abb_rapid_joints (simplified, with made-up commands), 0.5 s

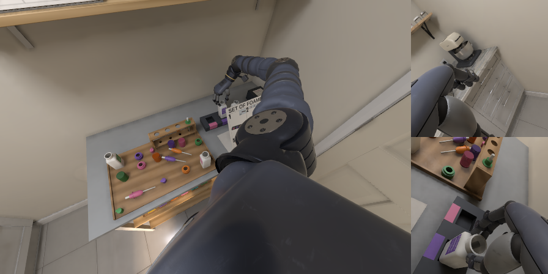R joints 52 78 -75 47 132 -77 -99, 389 -636 146, -13 -3 -99, 54 83 -10, 26, tips 15 25 124, 24 65 126, 6 66 125, -10 43 56, -22 42 51. L joints 46 110 -47 141 43 -56 79, 429 419 386, 32 11 -94, -88 -32 -34, 96, tips 15 12 123, 21 -106 124, 4 -106 125, -13 -107 122, -28 -104 102. Torso joints 853. Base. Head -54 55. Camera 93 -58 703, 34 -46 -82, -81 -59 0
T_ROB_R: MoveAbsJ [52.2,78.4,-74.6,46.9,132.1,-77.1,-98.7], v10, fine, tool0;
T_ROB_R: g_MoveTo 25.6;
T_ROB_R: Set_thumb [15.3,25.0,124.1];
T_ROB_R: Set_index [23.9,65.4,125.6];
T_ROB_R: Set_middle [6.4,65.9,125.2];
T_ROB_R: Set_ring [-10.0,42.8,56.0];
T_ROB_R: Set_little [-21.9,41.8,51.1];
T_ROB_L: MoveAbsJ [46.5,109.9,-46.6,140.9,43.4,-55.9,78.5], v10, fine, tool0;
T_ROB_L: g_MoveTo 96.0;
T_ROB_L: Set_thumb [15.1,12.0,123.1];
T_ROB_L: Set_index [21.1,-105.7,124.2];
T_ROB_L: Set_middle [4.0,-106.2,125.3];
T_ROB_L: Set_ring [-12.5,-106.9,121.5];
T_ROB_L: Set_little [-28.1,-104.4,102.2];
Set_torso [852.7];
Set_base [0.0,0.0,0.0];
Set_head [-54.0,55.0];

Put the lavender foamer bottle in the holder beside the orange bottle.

T_ROB_R: MoveAbsJ [52.4,77.1,-74.3,45.7,131.5,-77.2,-98.6], v20, fine, tool0;
T_ROB_R: g_MoveTo 10.9;
T_ROB_R: Set_thumb [16.0,36.7,121.3];
T_ROB_R: Set_index [23.1,60.2,124.4];
T_ROB_R: Set_middle [6.2,59.5,122.8];
T_ROB_R: Set_ring [-9.9,42.4,56.0];
T_ROB_R: Set_little [-21.3,40.9,51.6];
T_ROB_L: MoveAbsJ [46.5,109.9,-46.6,141.0,43.4,-55.9,78.6], v10, fine, tool0;
Set_head [-53.9,55.0];
